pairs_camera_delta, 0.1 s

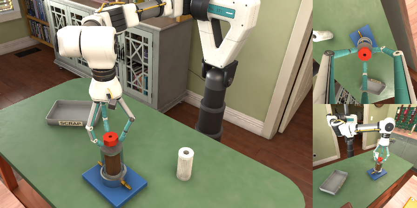R -136 97 817, -2 82 57, -99 -11 12, 54, tips 0 -33 199, 29 17 200, -29 17 199. Camera 744, 2 -83 -56

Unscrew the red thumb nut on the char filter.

position x=+1 y=+1 z=+0 rotation rx=-0.9 ry=+29.2 rz=+20.2 grip=+1 thumb thumb_x=+0 thumb_y=+0 thumb_z=+0 index index_x=+0 index_y=+0 index_z=+0 middle middle_x=+0 middle_y=+0 middle_z=+0
